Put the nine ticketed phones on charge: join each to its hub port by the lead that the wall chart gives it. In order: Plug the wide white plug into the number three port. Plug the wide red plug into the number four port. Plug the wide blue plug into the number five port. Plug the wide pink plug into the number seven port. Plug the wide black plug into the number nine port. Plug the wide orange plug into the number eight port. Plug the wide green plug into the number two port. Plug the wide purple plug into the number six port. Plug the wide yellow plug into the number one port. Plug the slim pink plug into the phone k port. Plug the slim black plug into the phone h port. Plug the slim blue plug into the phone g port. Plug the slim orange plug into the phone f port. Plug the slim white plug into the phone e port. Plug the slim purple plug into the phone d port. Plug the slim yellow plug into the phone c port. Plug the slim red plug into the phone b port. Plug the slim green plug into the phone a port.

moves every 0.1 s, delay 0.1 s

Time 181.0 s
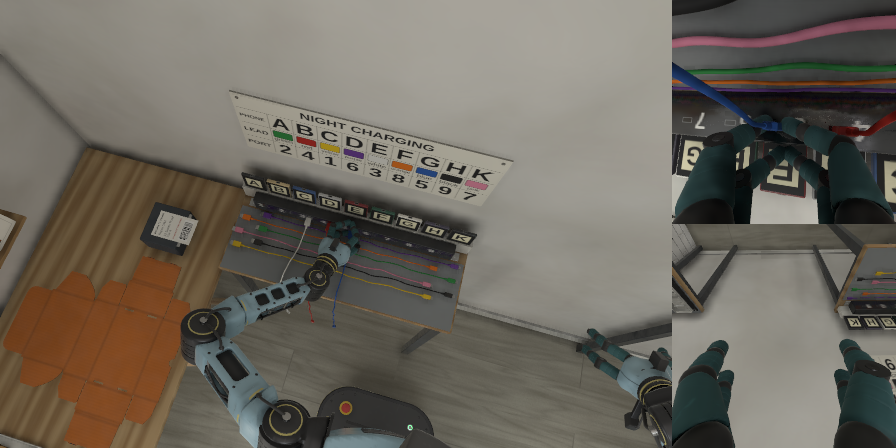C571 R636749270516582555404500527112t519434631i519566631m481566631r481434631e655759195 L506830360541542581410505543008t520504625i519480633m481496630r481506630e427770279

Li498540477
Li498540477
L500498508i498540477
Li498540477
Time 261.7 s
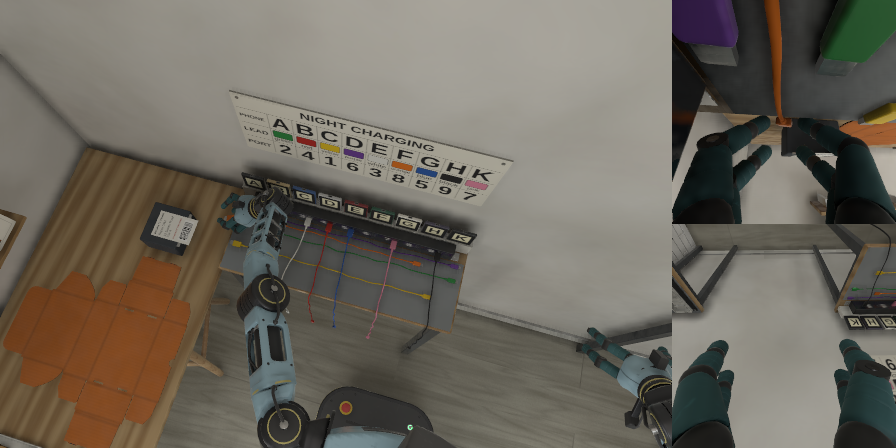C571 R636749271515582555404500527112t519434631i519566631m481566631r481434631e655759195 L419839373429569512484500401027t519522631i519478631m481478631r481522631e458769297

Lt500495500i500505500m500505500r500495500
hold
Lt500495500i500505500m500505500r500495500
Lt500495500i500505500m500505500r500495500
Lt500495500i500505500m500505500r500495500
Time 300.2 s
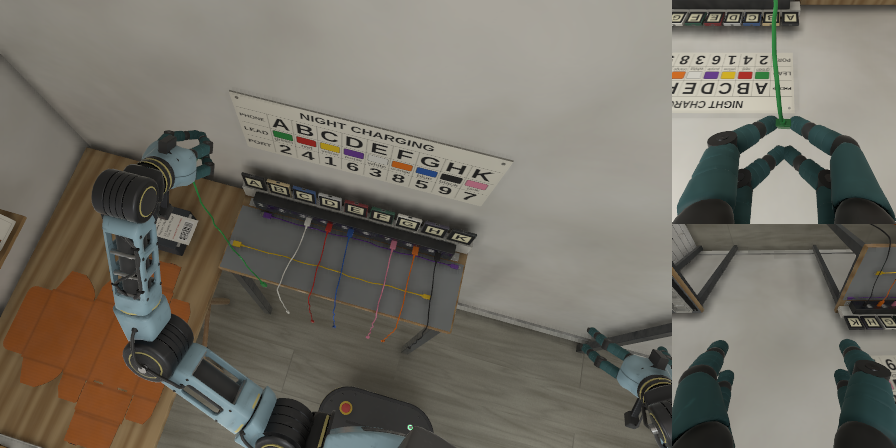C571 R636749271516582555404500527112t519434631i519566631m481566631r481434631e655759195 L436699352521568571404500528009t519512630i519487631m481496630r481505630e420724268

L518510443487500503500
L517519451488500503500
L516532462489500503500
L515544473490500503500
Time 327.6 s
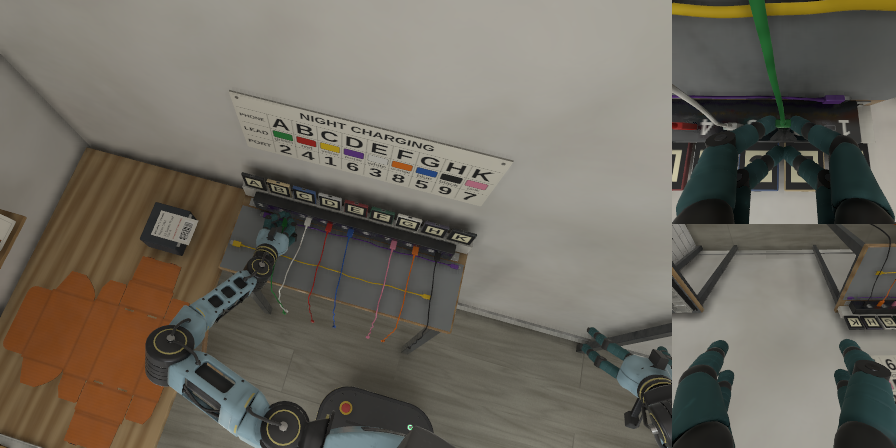C571 R636749271516582555404500527112t519434631i519566631m481566631r481434631e655758194 L461830367524551583404500528011t519512631i519486631m481494630r481505630e415757268

L502499506
L501499504
L501499503
Lt500489495i500520491m500516491r500484491
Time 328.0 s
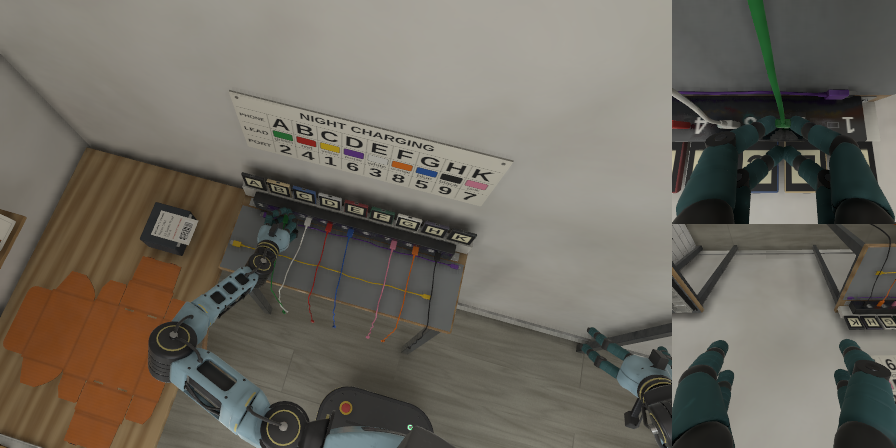C571 R636749271516582555404500527112t519434631i519566631m481566631r481434631e655758194 L461829369523551583404499528011t519512631i519486631m481494630r481505630e416757270

Lt500486494i500523488m500520488r500480488
Lt500484493i500526486m500523486r500477486
Lt500482491i500530483m500526483r500474483
Lt500480490i500532481m500528481r500471480
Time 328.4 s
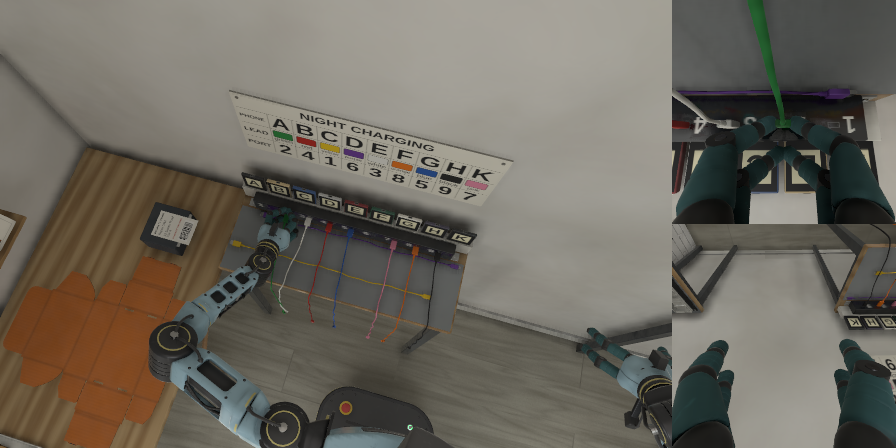C571 R636749271515582555404500527112t519434631i519566631m481566631r481434631e655758194 L461829369523551583404499528010t519512630i519486630m481495630r481505630e416757270

Lt500478488i500535478m500531478r500469477
L501499502m500531477
L501499503
L501499504
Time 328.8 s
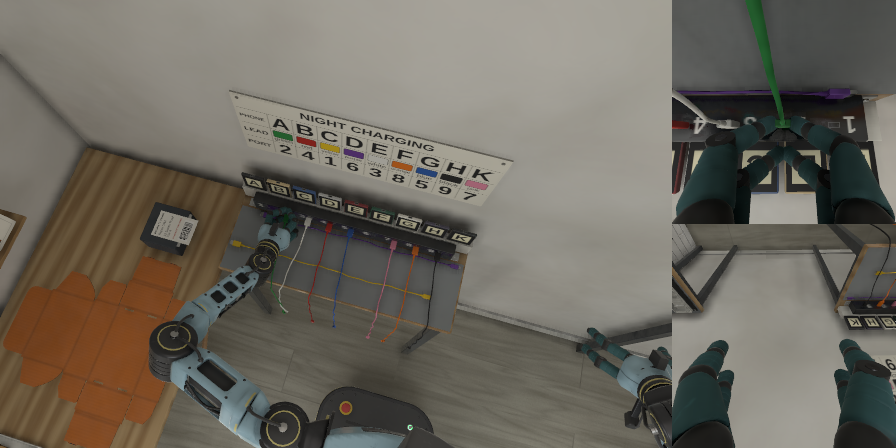C571 R636749271516582555404500527112t519434631i519566631m481566631r481434631e655758194 L461829369523551583404499528009t519512630i519486630m481495630r481504630e416757270

hold
hold
L501499503
hold
hold
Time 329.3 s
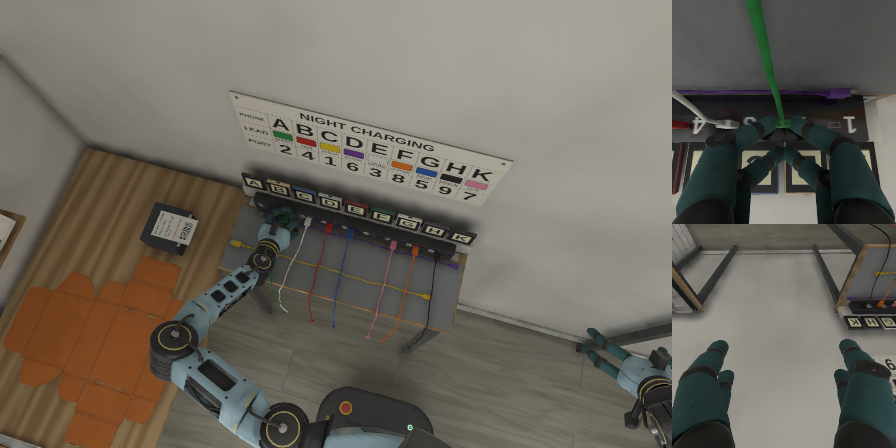C571 R636749270516582555404500527112t519434631i519566631m481566631r481434631e655758194 L461829370523551583404499528009t519511630i519486630m481495630r481505630e416757271

L501499504
L501498505
L501498506
L501498507
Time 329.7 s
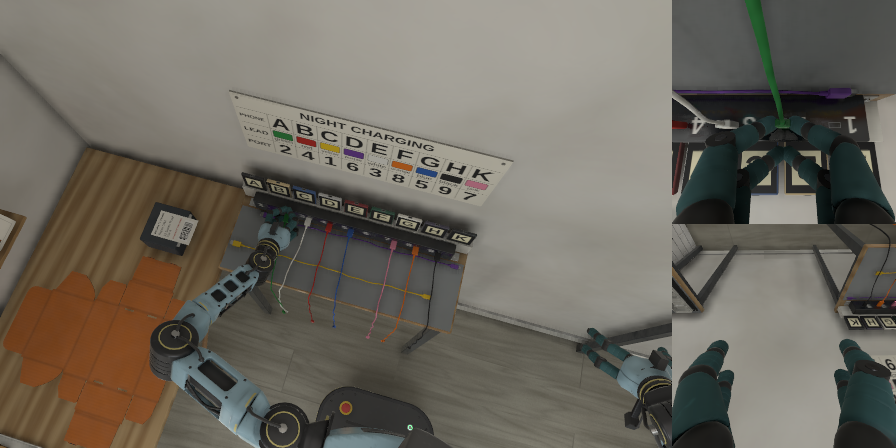C571 R636749270516582555404500527112t519434631i519566631m481566631r481434631e655758194 L461829370523551583404499528009t519511630i519486630m481495630r481505630e416757271

hold
L501499507
L502499508
L502499508
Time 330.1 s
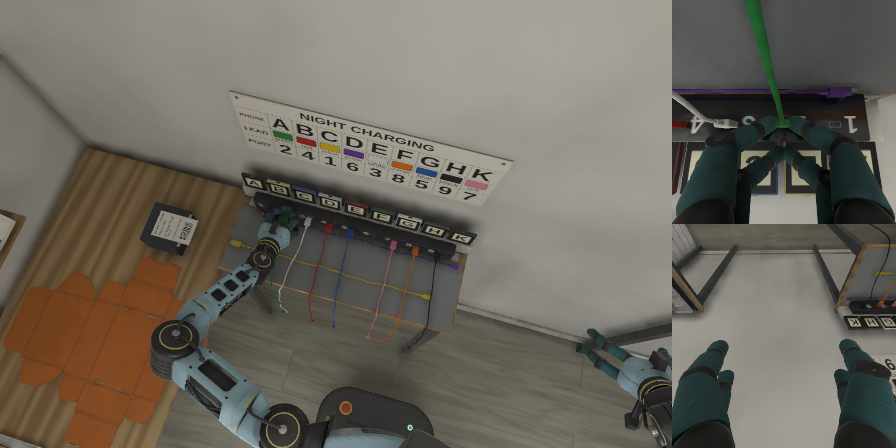C571 R636749270516582555404500527112t519434631i519566631m481566631r481434631e655758194 L461829370523551583404499528009t519511630i519486630m481495630r481505630e417757271

L502498509
L502499509
L502499507
L502498507
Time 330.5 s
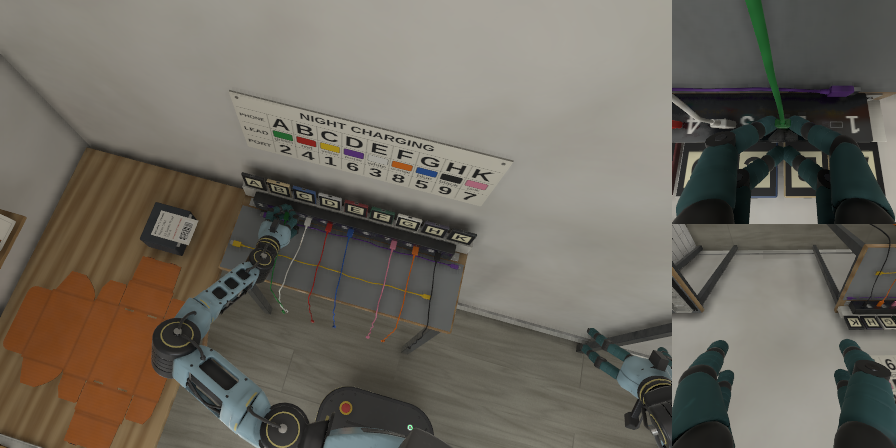C571 R636749270516582555404500527112t519434631i519566631m481566631r481434631e655758194 L462829371523551583404499528009t519511630i519486630m481495630r481505630e417757272

Lt499479490i501535477
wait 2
L501498505
L501498503
L500499501
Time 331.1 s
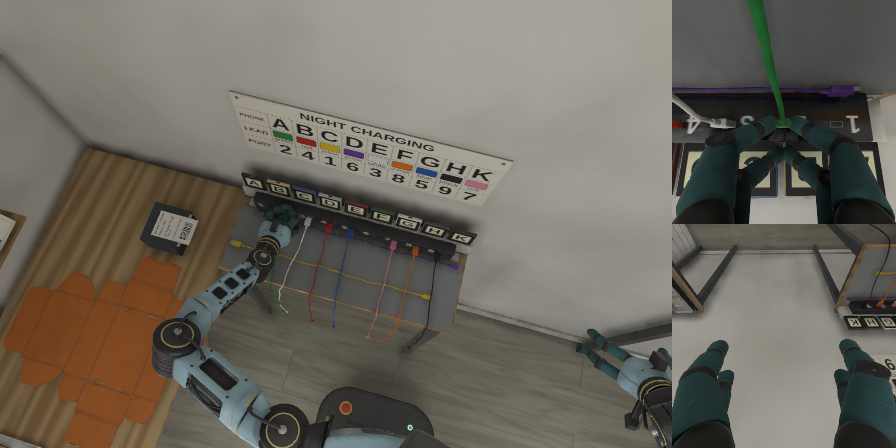C571 R636749270516582555404500527112t519434631i519566631m481566631r481434631e655758194 L462829371523551582404499528009t519512630i519486630m481495630r481505630e417757272

L500499500
L500498500
Lt500483492i501528484m500524484r500475484
Lt500494498i500510496m500509496r500491496
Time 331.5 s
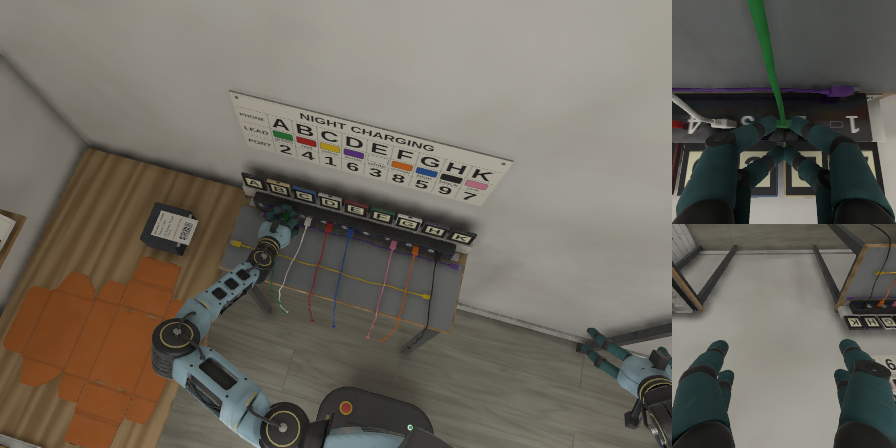C571 R636749271516582555404500527112t519434631i519566631m481566631r481434631e655758194 L462829371523551583404499528009t519512630i519486630m481495630r481505630e417757272

Lt500501500i500499500m500499500r500501500
Lt500503500i500497500m500497500r500503500
Lt500505500i500495500m500495500r500505500
Lt500509500i500492500m500489500r500512500
Lm500489501r500512501
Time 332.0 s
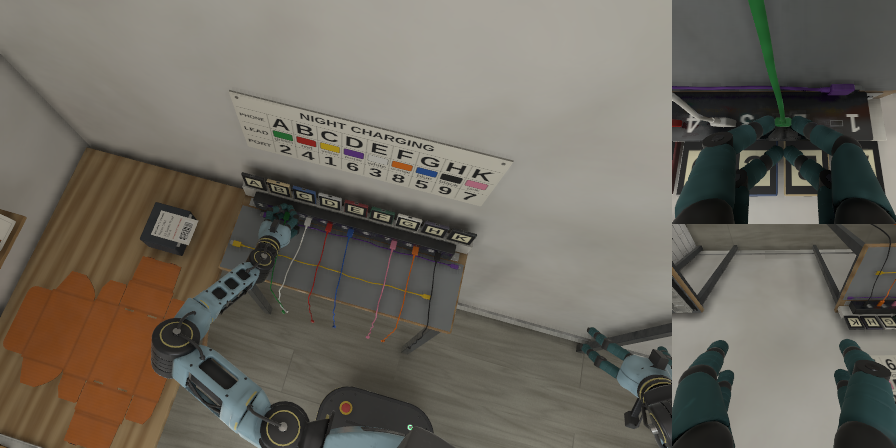C571 R636749271516582555404500527112t519434631i519566631m481566631r481434631e655758194 L462829372523551583404499528016t519515630i519483630m481492630r481508630e417757272

Lt500503501i500498501m500491501
Lr500506500
Lm500497500r500503500
Lm500498500
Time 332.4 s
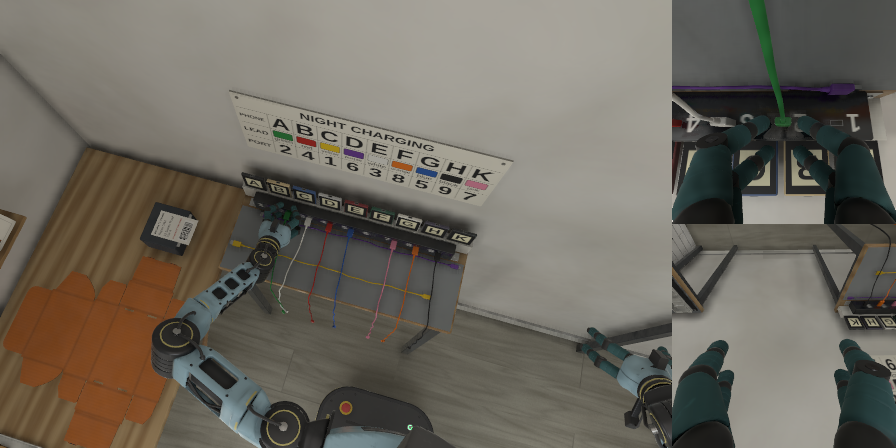C571 R636749271516582555404500527112t519434631i519566631m481566631r481434631e655759194 L462829372523551583404499528027t519521631i519478631m481481631r481519631e417757272

Li500501500
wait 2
L499497496
L498493493
L496485488500499500500
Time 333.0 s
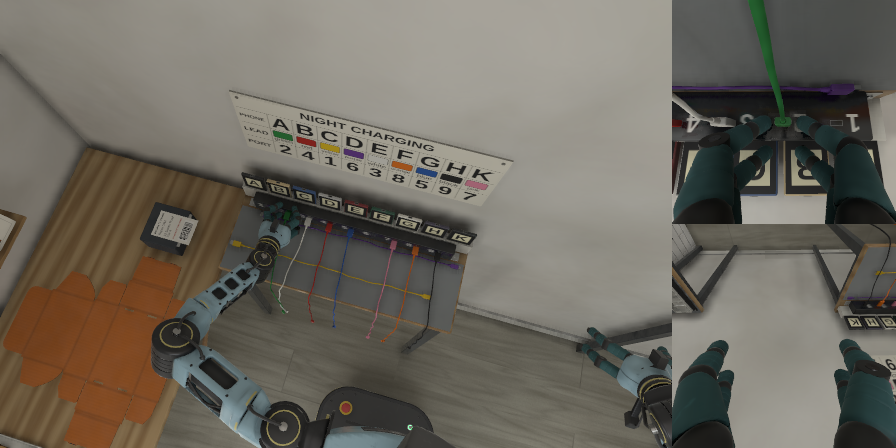C571 R636749271516582555404500527112t519434631i519566631m481566631r481434631e655758194 L462829371523551583404499528025t519520631i519479631m481480631r481520631e417757271

L495478483499498500500
L493472478496495500500
L493469475493492500500
L493468473489489501500
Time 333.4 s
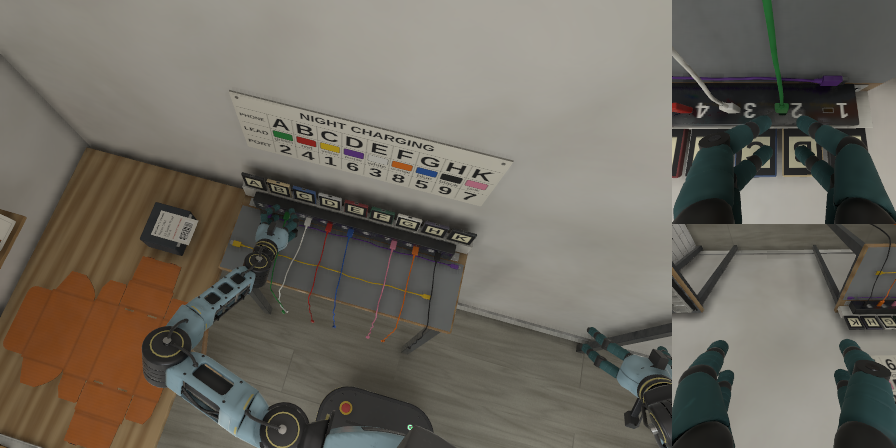C571 R636749271516582555404500527112t519434631i519566631m481566631r481434631e655758194 L460823367521552583403499525025t519520631i519479631m481480631r481520631e413755266

L493469472486486501500t500506500i500495500m500494500r500506500
L494471473484484501500t500518500i500483500m500483500r500517500
L494475475484483500500t500529500i500471500m500471500r500529500
L494481481485482499500t500532500i500467500m500467500r500533500
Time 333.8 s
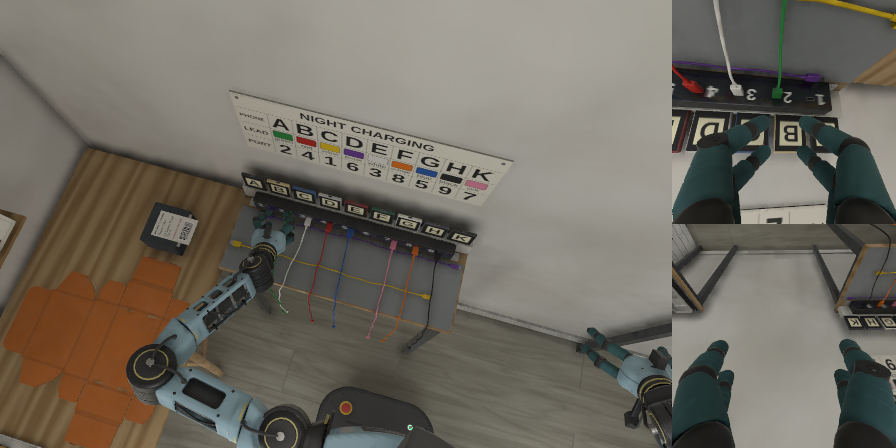C571 R636749271516582555404500527112t519434631i519566631m481566631r481434631e655758194 L457814360511560579401500513030t519523631i519477631m481477631r481523631e409753258

L494487488487480498500t500522499i500475499
L494494495488479497500
L495498499490478496500
L495500502491477495500
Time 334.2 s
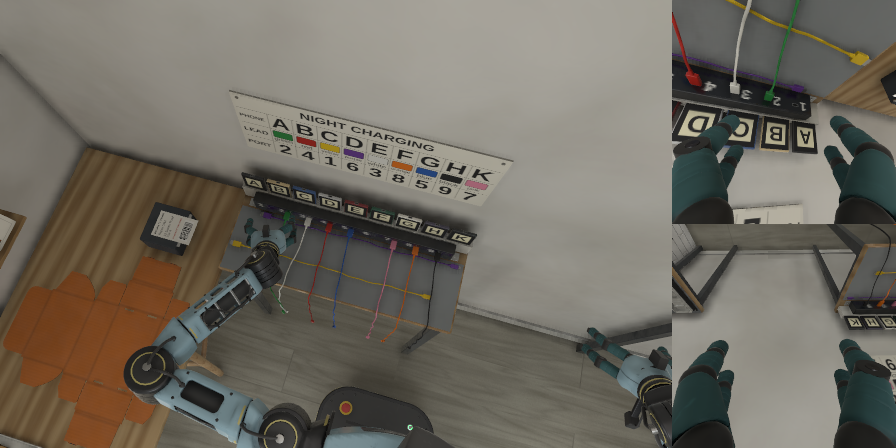C571 R636749271516582555404500527112t519434631i519566631m481566631r481434631e655758194 L455809354495573568401503490097t519557631i519444632m481444631r481556632e410752259

L495501502491477495500
L494501503491477495500
L494501503492477495500
L494501503492477495500
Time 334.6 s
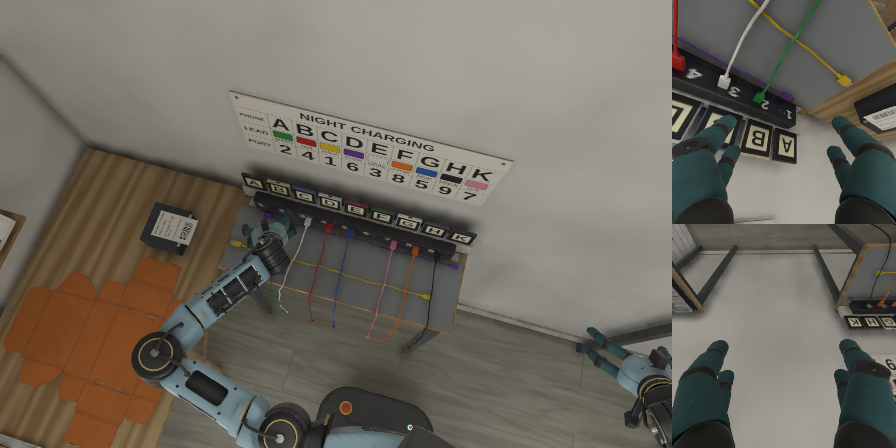C571 R636749271516582555404500527112t519434631i519566631m481566631r481434631e655758194 L453810355484580558406506465100t519558631i519442631m481442631r481558631e413750266

L495501503492477495500
L495501503492477495500
L495501503492477495500
L494501503492477495500e515494520
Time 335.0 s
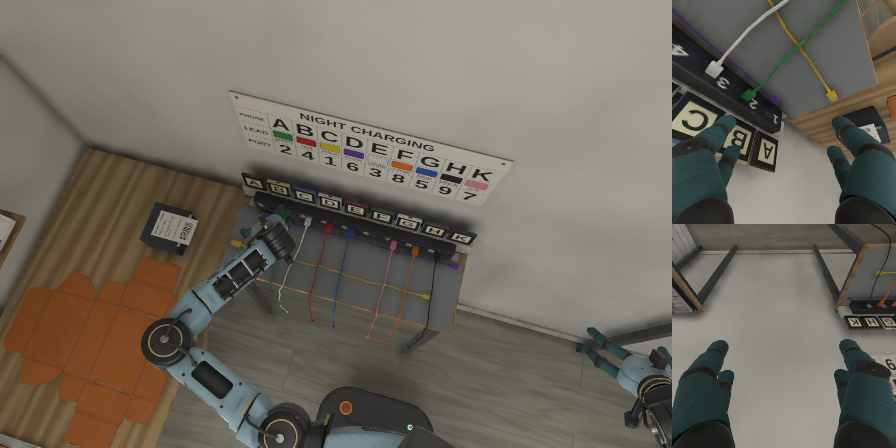C571 R636749271516582555404500527112t519434631i519566631m481566631r481434631e655758194 L451810356475586545419507442100t519558631i519442631m481442631r481558631e417749272

L494501503492478494500
L494501503492478494500
L494502503492478495500
L493502503492477495500
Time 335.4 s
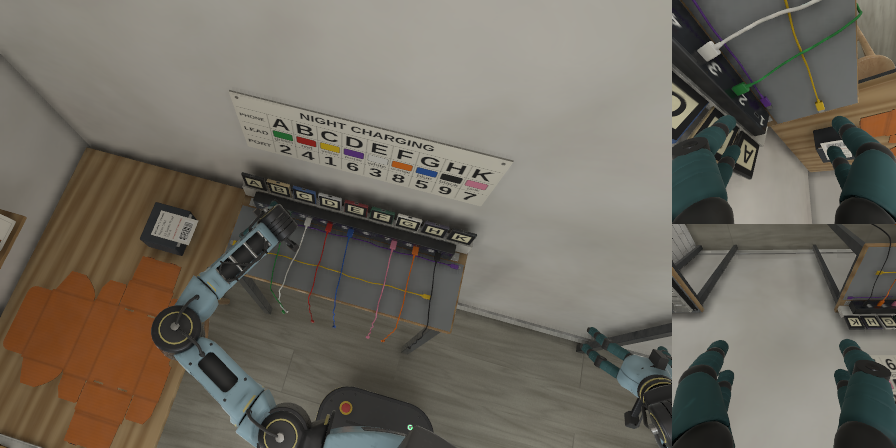C571 R636749271516582555404500527112t519434631i519566631m481566631r481434631e655759195 L449811357472591530436505423100t519558631i519442631m481442631r481558631e421748278

L493502503492477495500
L494503503492478495500
L495506503493480495500
L496513503494484496500
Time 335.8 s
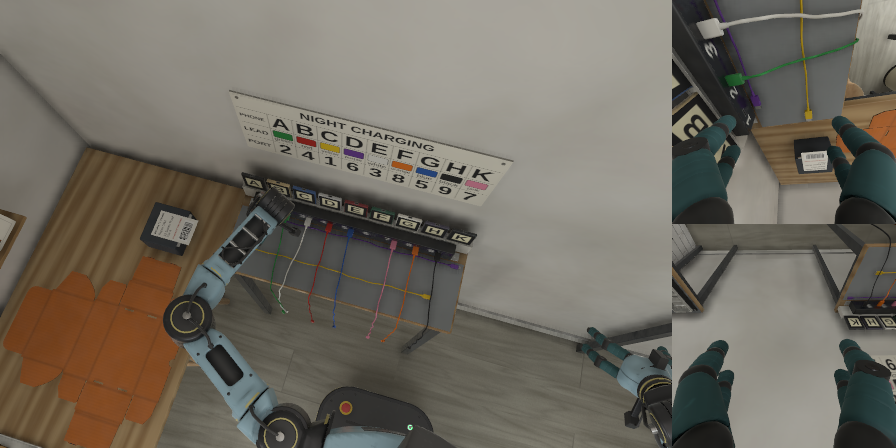C571 R636749271516582555404500527112t519434631i519566631m481566631r481434631e655759195 L447812358471595514457500410100t519558631i519442631m481442631r481558631e426748283

L497521504496488497500
L499528505
L500531505
L501528504500499500500
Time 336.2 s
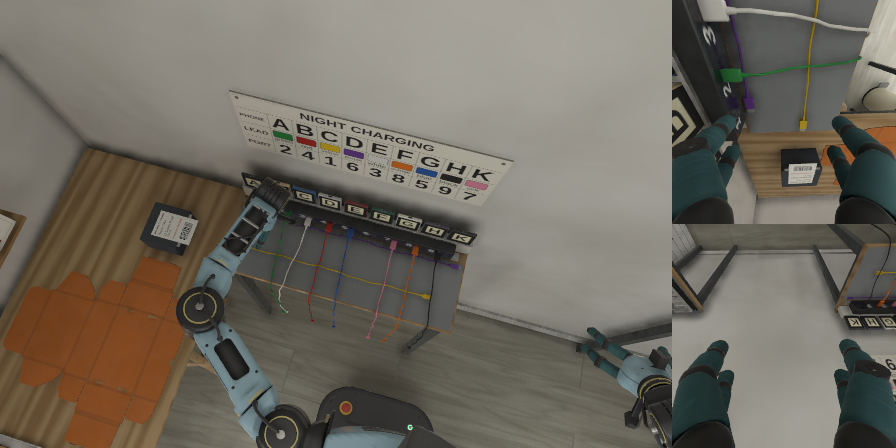C571 R636749271516582555404500527112t519434631i519566631m481566631r481434631e655759195 L446818359474596504472496404100t519558631i519442631m481442631r481558631e431750287

L500521503
L500512501
L500506500
hold
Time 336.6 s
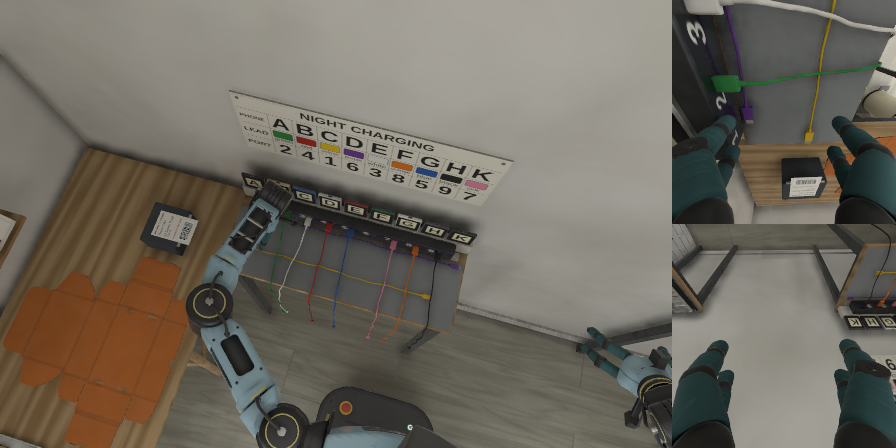C571 R636749271516582555404500527112t519434631i519566631m481566631r481434631e655759195 L446826361474596503473496404100t519558631i519442631m481442631r481558631e434753289

hold
hold
L500503499
L500509499e504501503
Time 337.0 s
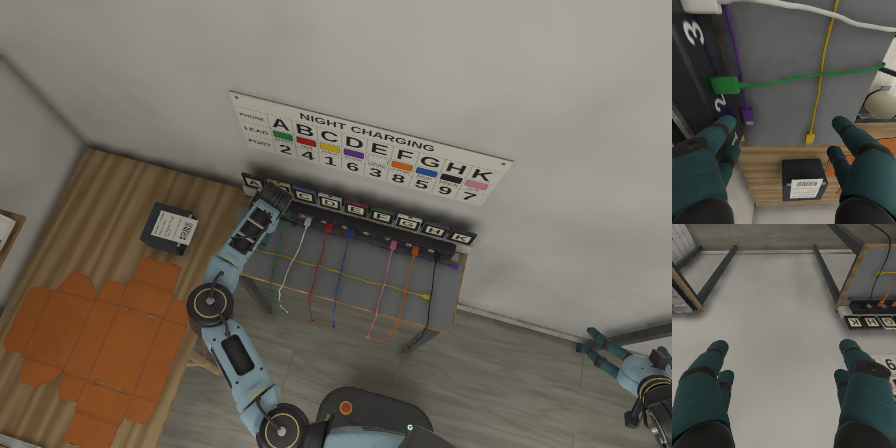C571 R636749271515582555404500527112t519434631i519566631m481566631r481434631e655759195 L446826361474596504472496404100t519558631i519442631m481442631r481558631e434754289

L500516500e506502503
L500522500501499499500
L500523500
L500521500
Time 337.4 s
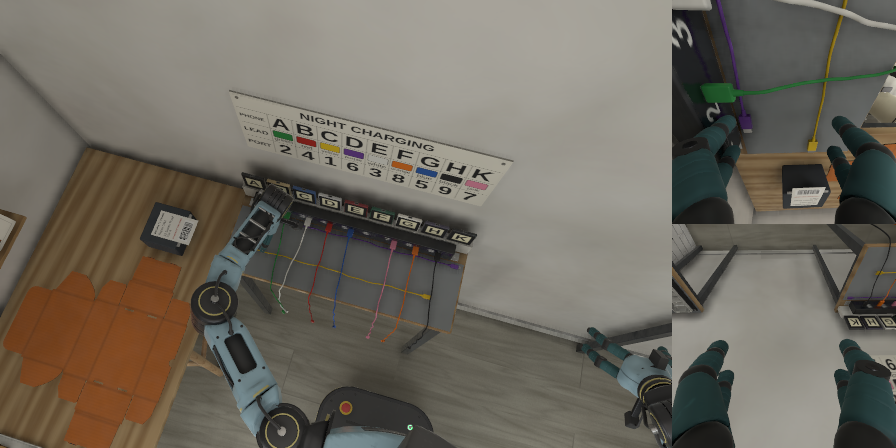C571 R636749271516582555404500527112t519434631i519566631m481566631r481434631e655759195 L446832361474596504473496404100t519558631i519442631m481442631r481558631e435754290

L500517500
L500512500
L500508499
L500505499
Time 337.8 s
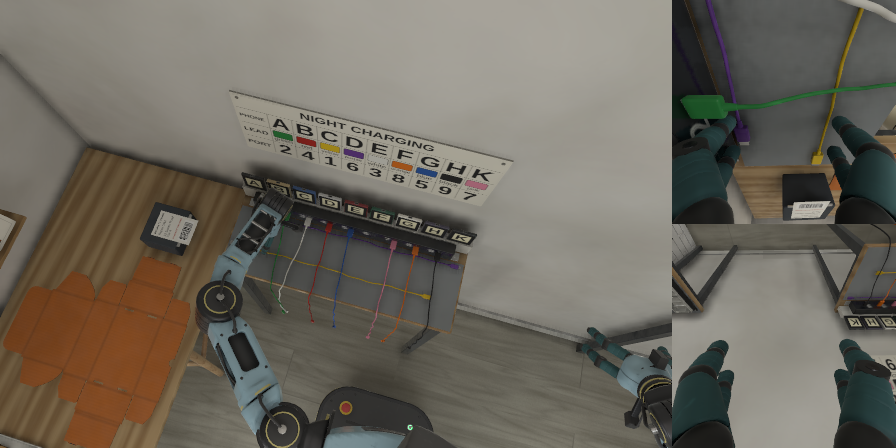C571 R636749271516582555404500527112t519434631i519566631m481566631r481434631e655759195 L446837361474597504473497404100t519558631i519442631m481442631r481558631e437757291

hold
hold
hold
Lt500495500i500505500m500505500r500496500
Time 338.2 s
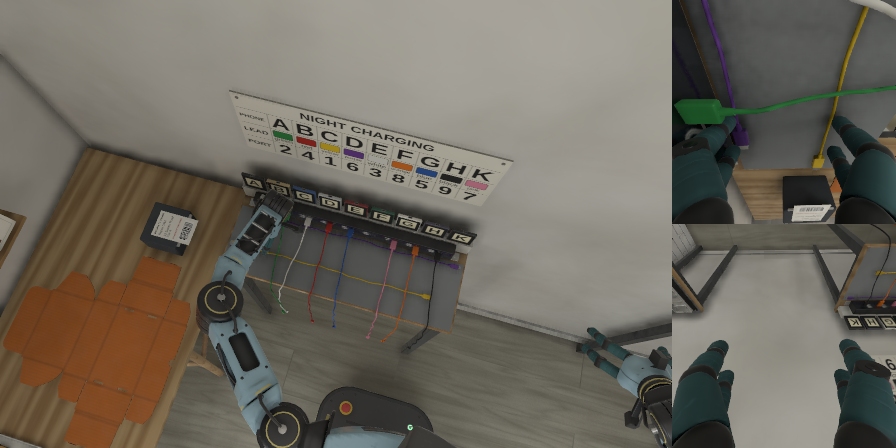C571 R636749271515582555404500527112t519434631i519566631m481566631r481434631e655759195 L446838361474597504473497404100t519558631i519442631m481442631r481558631e437757291

hold
Lt500495500i500505500r500496500
Lt500495500i500505500m500505500r500496500
Lt500495500i500505500m500505500r500496500
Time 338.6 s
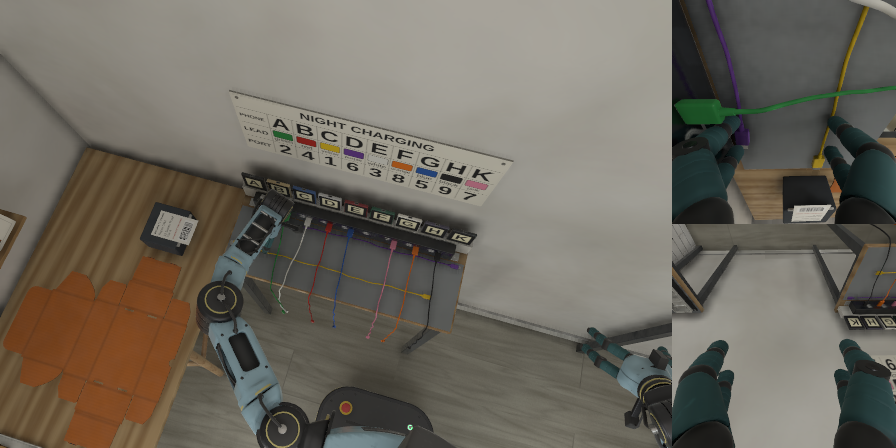C571 R636749271515582555404500527112t519434631i519566631m481566631r481434631e655759195 L446838361474597504473497404090t519553631i519447631m481447631r481554631e437757291

Lt500495500i500505500r500496500
Lt500495500i500505500m500505500r500496500
Lt500495500i500505500m500505500r500496500
Lt500495500i500505500m500505500r500496500
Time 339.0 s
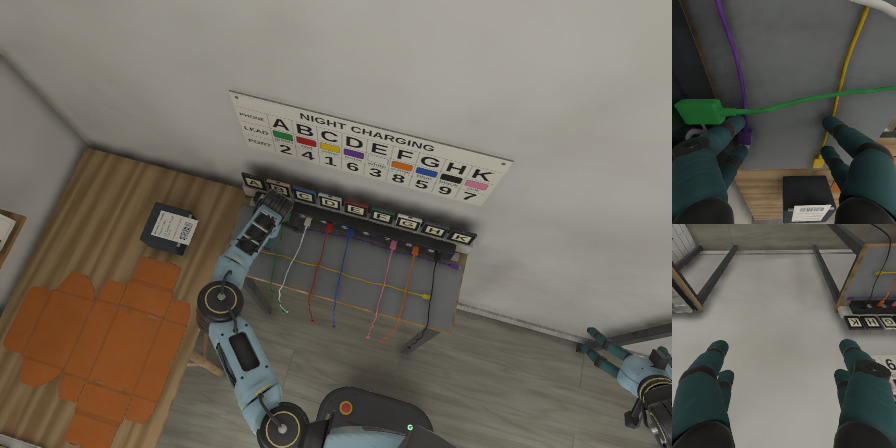C571 R636749271516582555404500527112t519434631i519566631m481566631r481434631e655759195 L446838361474597504473497404078t519547631i519452631m481452631r481550631e437757291

Lt500495500i500505500m500505500r500496500
Lt500495500i500505500m500505500r500496500
Lt500495500i500505500m500505500r500496500
Lt500495500i500505500m500505500r500496500
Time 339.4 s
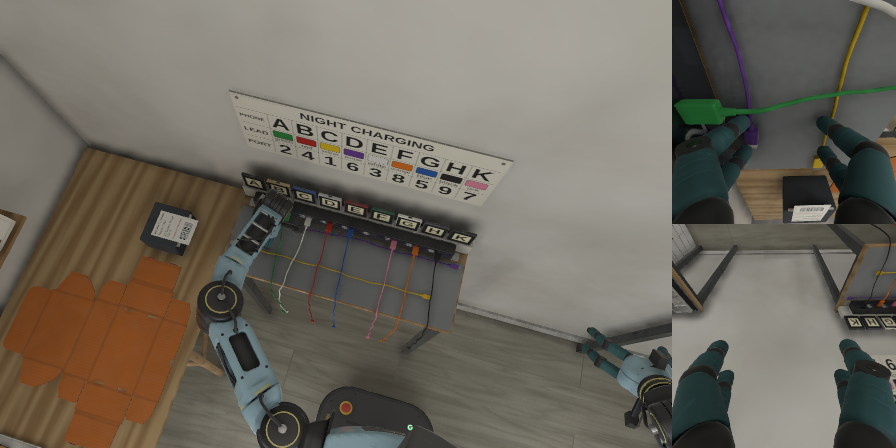C571 R636749271516582555404500527112t519434631i519566631m481566631r481434631e655759195 L446838361474597504473497404069t519541631i519457631m481456631r481546631e437757291

Lt500495500i500505500m500505500r500495500
Lt500495500i500505500m500505500
Lt500495500i500505500m500505500r500495500
Lt500495500i500505500m500505500r500495500
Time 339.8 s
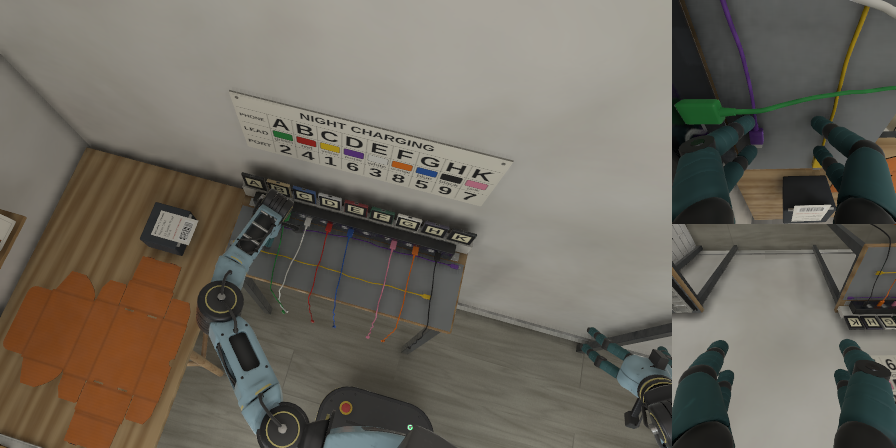C571 R636749271515582555404500527112t519434631i519566631m481566631r481434631e655759195 L446838361474597504473497404058t519536631i519462631m481462631r481542631e437757291

Lt500495500i500505500m500505500r500495500
Lt500495500i500505500m500505500r500495500
Lt500495500i500505500m500505500r500495500
Lt500495500i500505500m500505500r500495500
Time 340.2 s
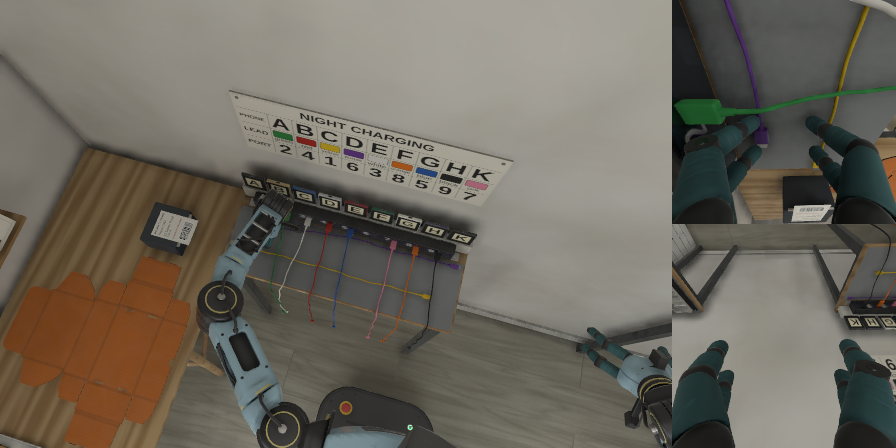C571 R636749271515582555404500527112t519434631i519566631m481566631r481434631e655759195 L446838361474597504473497404045t519529631i519468631m481468631r481536631e437757291

Lt500495500i500505500m500505500r500495500
Lt500495500i500505500m500505500r500495500
Lt500495500i500505500m500505500r500495500
Lt500495500i500505500m500505500r500495500
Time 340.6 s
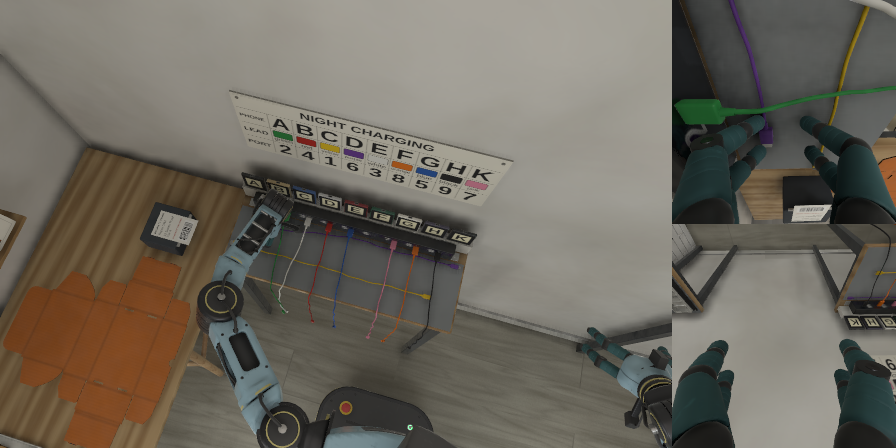C571 R636749271515582555404500527112t519434631i519566631m481566631r481434631e655759195 L446838361474597504473497404034t519523631i519473631m481473631r481531631e437757291

Lt500495500i500505500m500506500r500494500
Lt500495500i500505500m500505500r500494500
Lt500495500i500505500m500505500r500494500
Lt500495500i500505500m500505500r500494500
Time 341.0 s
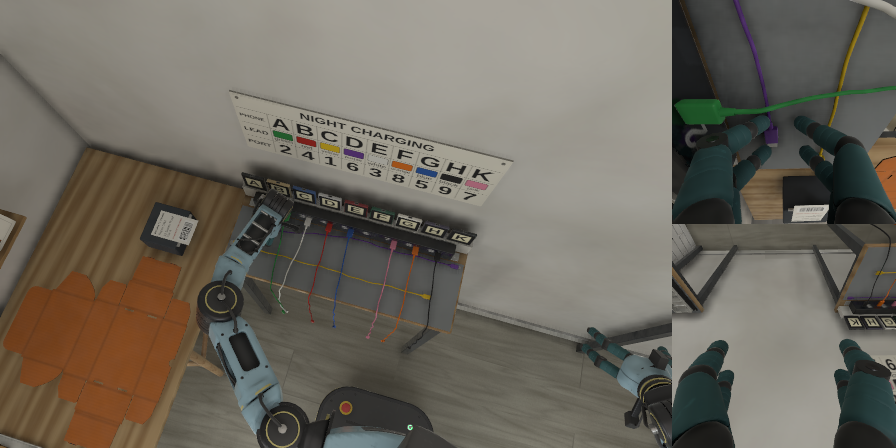C571 R636749271515582555404500527112t519434631i519566631m481566631r481434631e655759195 L446838361474597504473497404024t519518631i519478631m481478631r481525631e437757291

Lt500495500i500505500m500505500r500494500
Lt500495500i500505500m500505500r500494500
Li500505500m500505500r500494500
Li500505500m500505500r500494500
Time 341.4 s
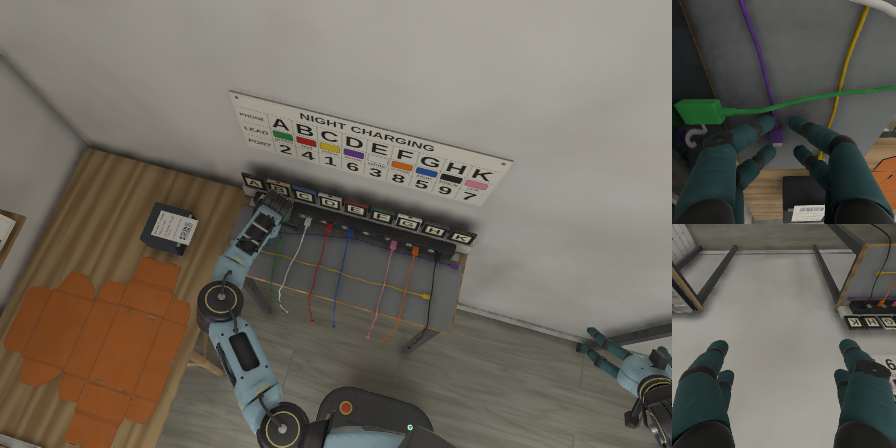C571 R636749271515582555404500527112t519434631i519566631m481566631r481434631e655759195 L446838361474597504473497404013t519512631i519483631m481483631r481519631e437757291

Li500505500m500505500r500494500
Li500505500m500504500r500494500
Lt500496499i500506498m500506498r500494498
Lt500499500i500501500m500501500r500499500
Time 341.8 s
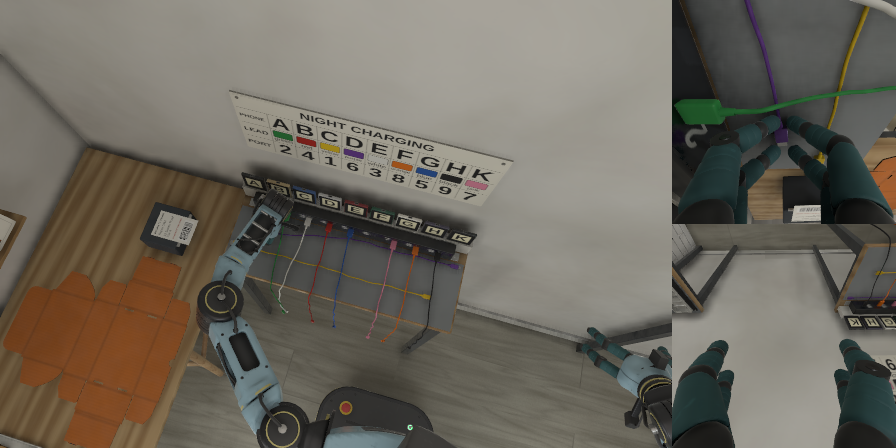C571 R636749271515582555404500527112t519434631i519566631m481566631r481434631e655759195 L446838361474597504473497404005t519510631i519489631m481489631r481511631e437757291

Li500501500r500499500
Lt500502501m500499501
hold
Lt500501500
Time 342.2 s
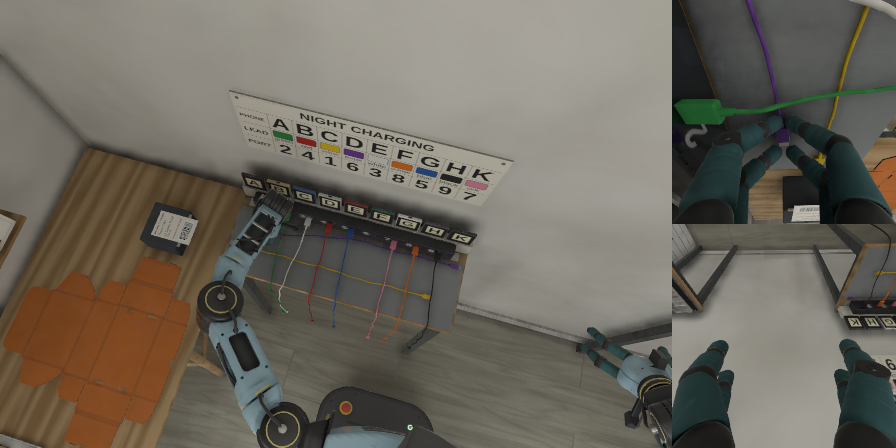C571 R636749271515582555404500527112t519434631i519566631m481566631r481434631e655759195 L446838361474597504473497404003t519509631i519491631m481490631r481510631e437757291

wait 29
L499499500
L497499501
L493499502501501502500
L489499503502501505500
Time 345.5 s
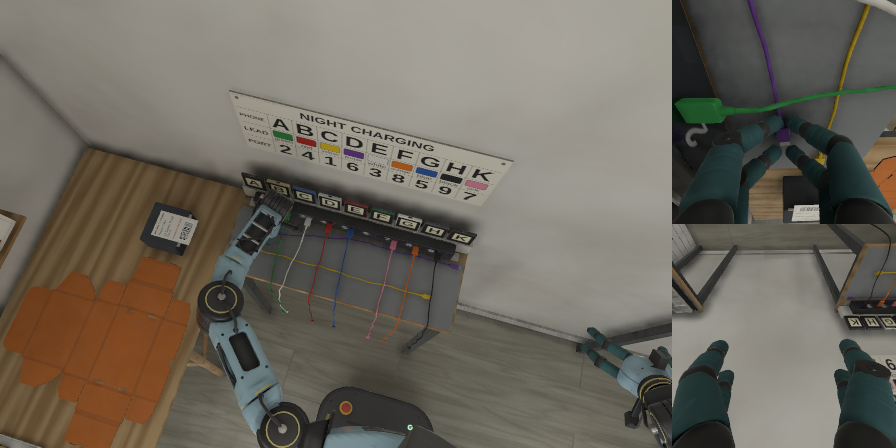C571 R636749271515582555404500527112t519434631i519566631m481566631r481434631e655759195 L446838361474597504473497404003t519510631i519491631m481490631r481510631e437758291

L483498504504501511500
L478498505506501516500
L474498505507501519500
L472498506508501520500
